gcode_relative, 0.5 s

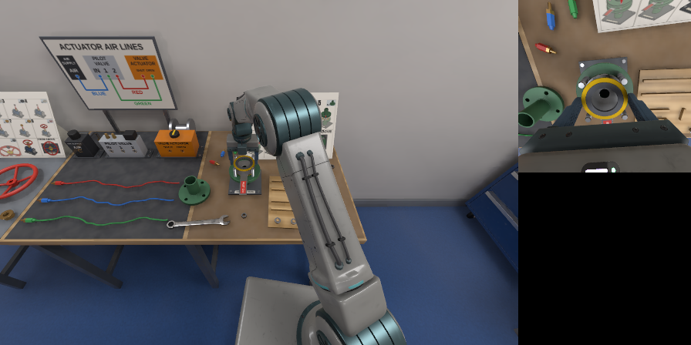R 583 307 131, 0 0 -100, 14 -99 -1, 85. Base. Camera 1 162 740, 65 10 -75, 14 -99 0

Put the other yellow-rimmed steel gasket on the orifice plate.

G91 G1 X0.5 Y-0.2 Z-21.0 A0.0 B0.0 C0.0 S75.1
